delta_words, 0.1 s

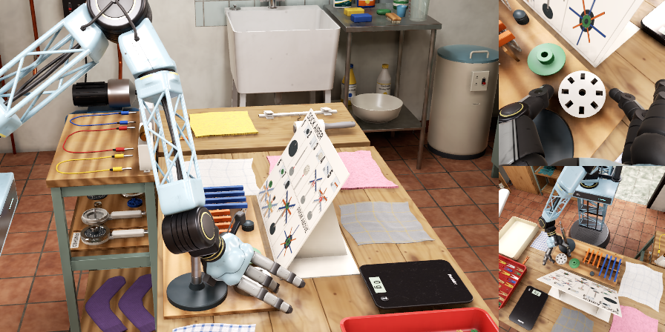R -2 879 1292, 42 74 52, 78 -1 -62, 103, tips 0 -64 176, 30 124 157, 0 62 178, -30 125 157. Camera 1714, 0 42 91, 100 0 0

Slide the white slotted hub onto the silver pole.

R down 3 tipaway 0 open 1t500500500i500500500m500500500r500499501
